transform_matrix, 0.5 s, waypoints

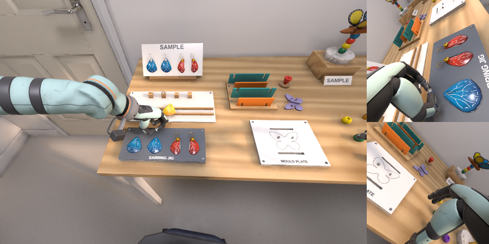R 418 -373 92, 0 0 -100, 100 0 0, 81, tips 13 -10 103, 18 89 104, 3 90 105. L 465 149 26, -7 -3 -100, -66 75 2, 2, tips 15 -27 90, 15 -47 92, 6 -37 57. Base. Head 9 38. Camera 222 12 426, 58 12 -81, 14 -99 -4
right matrix: 0.001 1.000 0.000 0.418 1.000 -0.001 0.001 -0.373 0.001 0.000 -1.000 0.092; gripper: 0.081; thumb: 0.013 -0.010 0.103; index: 0.018 0.089 0.104; middle: 0.003 0.090 0.105
left matrix: -0.750 -0.658 -0.071 0.465 -0.657 0.753 -0.030 0.149 0.073 0.024 -0.997 0.026; gripper: 0.002; thumb: 0.015 -0.027 0.090; index: 0.015 -0.047 0.092; middle: 0.006 -0.037 0.057
base: 0.000 0.000 0.000
head: 0.151 0.661

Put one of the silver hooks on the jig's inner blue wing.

right matrix: 0.001 1.000 0.001 0.418 1.000 -0.001 0.001 -0.373 0.001 0.001 -1.000 0.092
left matrix: -0.720 -0.602 -0.345 0.462 -0.553 0.798 -0.238 0.147 0.419 0.019 -0.908 0.025; gripper: 0.000; thumb: 0.015 -0.030 0.089; index: 0.016 -0.046 0.091
head: 0.150 0.661
